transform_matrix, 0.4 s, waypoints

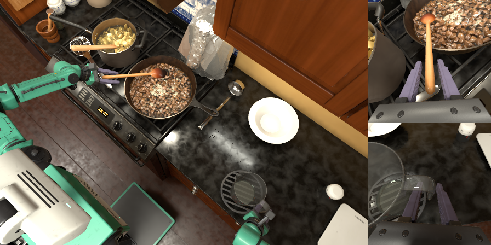R 496 -441 91, 69 -11 -72, -19 -98 -4, 30. L 507 405 108, 66 -32 -68, -57 -81 -17, 34. Camera 255 -239 1097, 28 24 -93, 66 -75 0
right matrix: 0.701 -0.193 0.686 0.496 -0.165 -0.980 -0.108 -0.441 0.694 -0.037 -0.719 0.091; gripper: 0.030
left matrix: 0.489 -0.565 0.664 0.507 -0.497 -0.806 -0.320 0.405 0.717 -0.174 -0.676 0.108; gripper: 0.034

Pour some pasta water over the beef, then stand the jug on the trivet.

right matrix: 0.705 -0.190 0.683 0.488 -0.165 -0.981 -0.103 -0.440 0.690 -0.041 -0.723 0.097; gripper: 0.038
left matrix: 0.491 -0.566 0.662 0.504 -0.502 -0.805 -0.316 0.407 0.712 -0.178 -0.680 0.116
